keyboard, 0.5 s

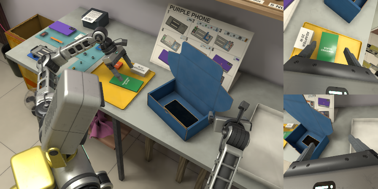R 319 806 636, 17 56 81, 98 0 -20, 110. L -69 895 972, 52 82 -25, -44 1 -90, 90. Base. Camera 973, 1 73 68, 100 -1 0

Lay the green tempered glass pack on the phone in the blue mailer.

L> a10 f25 w8
